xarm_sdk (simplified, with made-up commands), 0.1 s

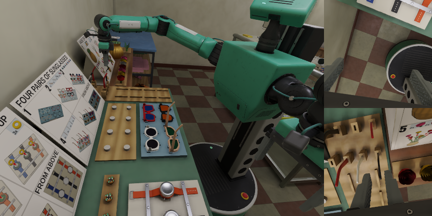R 692 -417 152, 0 0 -100, -18 -98 0, 22. L 367 446 223, 0 0 -100, 0 -100 0, 110. Base. Camera 710 564 524, -31 -77 -57, -95 30 11
right.set_servo_cartesian([691.9, -417.4, 152.4, 179.8, -0.1, -10.4])
right.set_gripper_position(170)
left.set_servo_cartesian([367.2, 445.9, 223.0, 179.9, 0.1, 0.0])
left.set_gripper_position(850)
base.move(0.0, 0.0, 0.0)

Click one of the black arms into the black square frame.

right.set_servo_cartesian([691.9, -417.9, 148.4, 179.8, -0.1, -10.4])
left.set_servo_cartesian([367.3, 445.6, 223.0, 179.9, 0.1, 0.0])
